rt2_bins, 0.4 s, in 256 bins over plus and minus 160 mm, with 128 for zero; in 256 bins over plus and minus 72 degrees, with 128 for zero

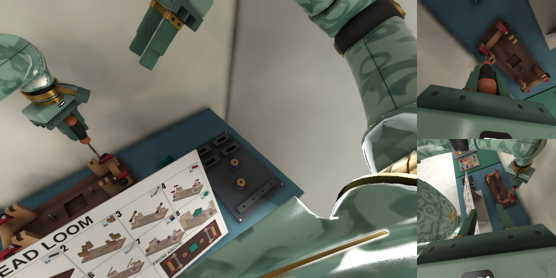R 414 -100 468, 0 71 -70, 100 0 0, 44. L 583 98 230, 4 0 -100, -67 74 -3, 29. Base. Head -31 50. Camera 105 -39 609, 55 -32 -77, -51 -86 0

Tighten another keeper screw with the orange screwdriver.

0 128 128 128 128 128 128 153 126 125 143 128 128 146 212 128 128 128 128 128
